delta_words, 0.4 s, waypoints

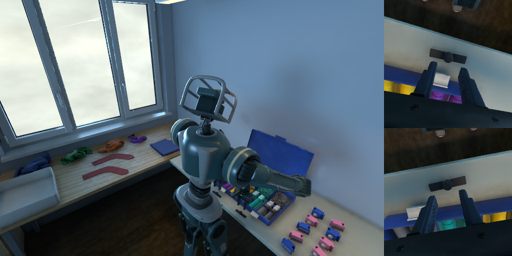R 305 989 898, 0 100 1, -65 -1 76, 36. L 169 988 1069, -1 100 0, -66 -1 75, 36. Base. Camera 1064, -1 44 90, 100 1 0

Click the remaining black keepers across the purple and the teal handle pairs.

R right 1 down 59 tipaway 0 L left 1 down 59 away 1 tipaway 0 B500500500
